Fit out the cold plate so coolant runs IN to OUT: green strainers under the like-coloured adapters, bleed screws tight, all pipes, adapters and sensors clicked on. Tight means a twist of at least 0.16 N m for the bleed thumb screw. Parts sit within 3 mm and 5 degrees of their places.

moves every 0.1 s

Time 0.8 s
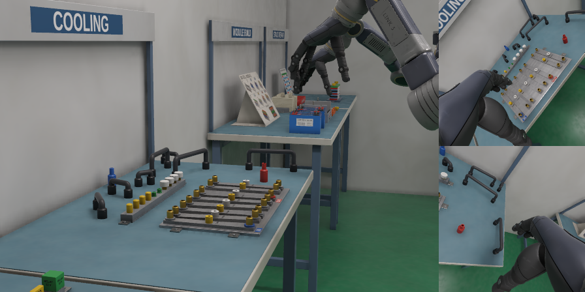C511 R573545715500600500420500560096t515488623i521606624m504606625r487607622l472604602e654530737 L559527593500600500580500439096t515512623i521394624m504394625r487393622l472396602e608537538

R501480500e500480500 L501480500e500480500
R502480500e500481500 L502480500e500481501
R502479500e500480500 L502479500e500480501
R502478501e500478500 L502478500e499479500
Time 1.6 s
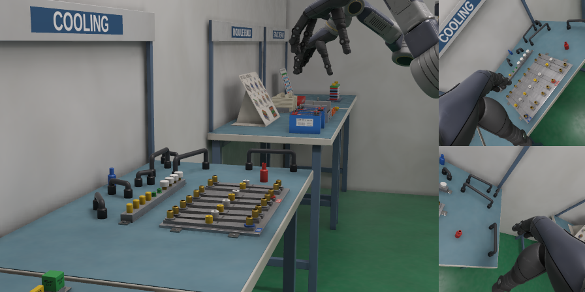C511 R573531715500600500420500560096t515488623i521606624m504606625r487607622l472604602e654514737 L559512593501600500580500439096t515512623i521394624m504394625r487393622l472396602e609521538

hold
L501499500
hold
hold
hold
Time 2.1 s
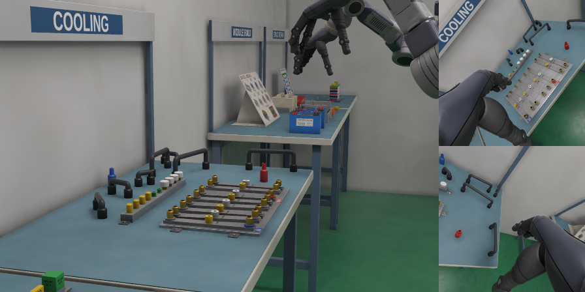C511 R573531715500600500420500560096t515488623i521606624m504606625r487607622l472604602e654514737 L559513593500600500580500439096t515512623i521394624m504394625r487393622l472396602e609521538

Li501500500r500511501l500502501
Li502500500m501500500r500542494l502524507
Li502500500m502500500r502563467l506554496
Lr503550448l507561468
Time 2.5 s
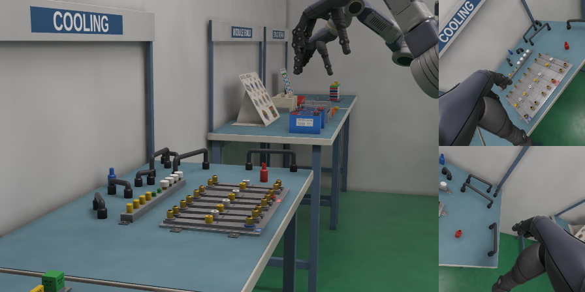C511 R573531715500600500420500560096t515488623i521606624m504606625r487607622l472604602e654514737 L559513593500600500580500439096t515512623i523394624m505394625r488450602l476438605e609521538

Ll505538455
Ll501511465
Ll500500486
Lr500499495l501500495
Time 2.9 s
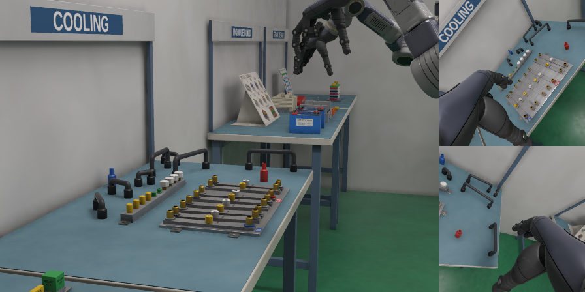C511 R573531715500600500420500560096t515488623i521606624m504606625r487607622l472604602e654514737 L559513593500600500580500439096t515512623i523394624m506394625r490460571l478462563e609521538

Ll501499497
Ri501500500r500489501l500498501 Ll500499497
Ri502500500m501500500r500458494l502476507 Lr500500499l500499499
Ri502500500m502500500r502437467l506446496
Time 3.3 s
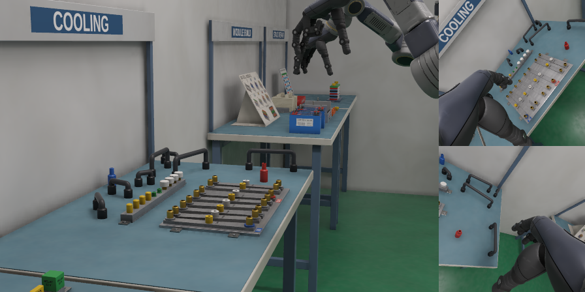C511 R573531715500600500420500560096t515488623i523605624m505606625r487576620l473589608e654514737 L559513593500600500580500439096t515512623i523394624m506394625r490459566l479461560e609521538

Rm502500500r503450448l507439468
Rl505462455
Rl501489465
Rl500500486
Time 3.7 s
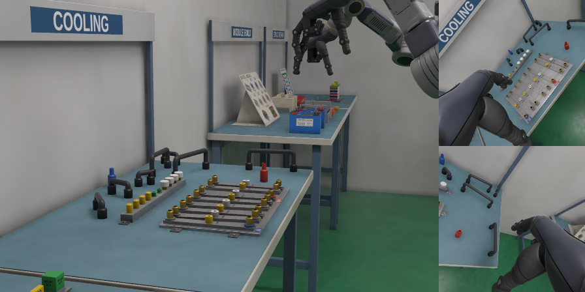C511 R573531715500600500420500560096t515488623i523606624m506606625r490539571l478538564e654514737 L559512593500600500580500439096t515512623i523394624m506394625r490459566l479461560e609521538

Rr500501495l501500495
Rl501501497 B502500502
Rl500501497 B508502509
Rl500501499 B517504518
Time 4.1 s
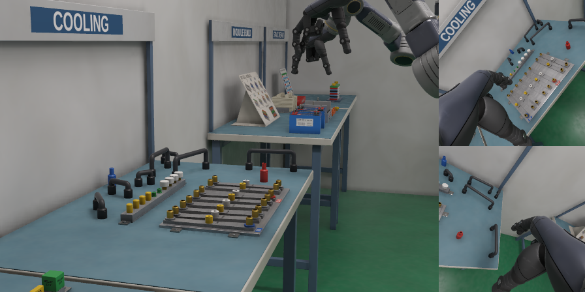C511 R570530713500600500419500559096t515488623i523606624m506606625r490540566l479539560e652514738 L559512591500600500581500441096t515512623i523394624m506394625r490459566l479461560e609521537

B525506527
L497501501 B532507535
B539509543
B545511549
